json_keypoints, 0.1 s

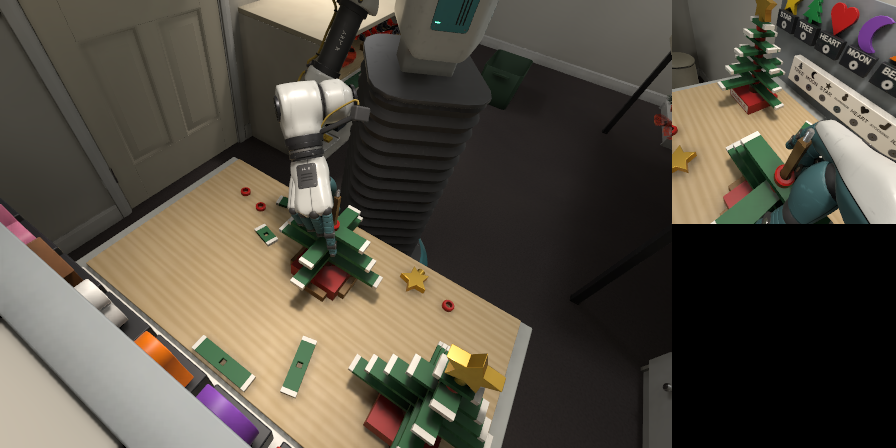R 492 -241 162, 3 37 -93, 100 -6 0, 62, tips 15 -6 125, 15 99 125, 7 43 74, -10 40 65, -21 39 59. Base. Camera 880 -291 637, -64 9 -77, 1 99 11
{"arm": {"points": [488.8, -284.7, 273.8, 451.0, -238.2, 162.1, 532.8, -243.4, 162.3], "thumb": [14.8, -5.7, 124.6], "index": [14.9, 99.2, 125.3], "middle": [6.7, 43.2, 73.9], "ring": [-9.9, 39.8, 64.6], "little": [-21.5, 38.9, 59.0]}, "base": [0.0, 0.0, 0.000]}

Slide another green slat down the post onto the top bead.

{"arm": {"points": [488.3, -287.3, 275.8, 450.2, -240.8, 164.1, 532.5, -246.1, 164.3], "thumb": [14.8, -5.4, 124.6], "index": [15.0, 100.3, 125.4], "middle": [6.7, 43.7, 73.3], "ring": [-9.9, 39.8, 66.3], "little": [-20.9, 39.2, 59.1]}, "base": [0.0, 0.1, 0.000]}
